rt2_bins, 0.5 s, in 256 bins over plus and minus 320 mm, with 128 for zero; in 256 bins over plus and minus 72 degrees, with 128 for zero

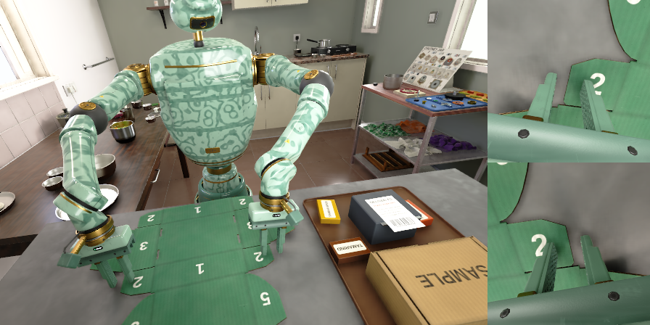R 682 -188 16, 17 13 -98, 14 -98 -10, 30. L 635 170 16, 19 -8 -98, 13 -99 11, 30. Base. Camera 1055 114 509, -87 1 -50, 5 100 -7

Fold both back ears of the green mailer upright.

0 128 133 129 128 128 128 186 129 122 129 128 128 128 186 128 128 128
